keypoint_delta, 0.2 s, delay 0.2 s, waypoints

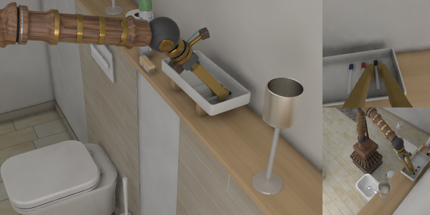R 187 852 1269, 56 77 31, 49 0 -87, 8. Camera 934, 1 59 81, 100 -1 0

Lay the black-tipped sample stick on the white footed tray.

R500499500494501510506501489
